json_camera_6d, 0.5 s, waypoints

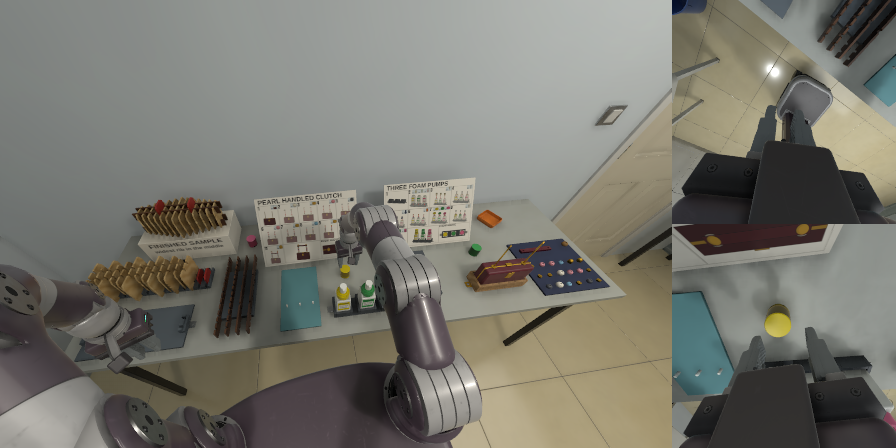R 48 154 987, 0 69 72, 97 -17 16, 54. L -439 289 573, 0 69 73, 85 -38 36, 22. Base. Camera 915, 0 -69 -73
{"right": {"position": [0.048, 0.154, 0.987], "rotation": [-0.234, -0.700, 0.675, 0.972, -0.170, 0.161], "gripper": 0.054}, "left": {"position": [-0.439, 0.289, 0.573], "rotation": [-0.527, -0.615, 0.586, 0.850, -0.384, 0.361], "gripper": 0.022}, "base": [0.000, 0.000, 0.000]}

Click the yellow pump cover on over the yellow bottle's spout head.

{"right": {"position": [0.039, 0.160, 1.002], "rotation": [-0.236, -0.711, 0.662, 0.972, -0.169, 0.165], "gripper": 0.054}, "left": {"position": [-0.439, 0.290, 0.572], "rotation": [-0.527, -0.614, 0.587, 0.850, -0.384, 0.362], "gripper": 0.022}, "base": [0.000, 0.000, 0.000]}
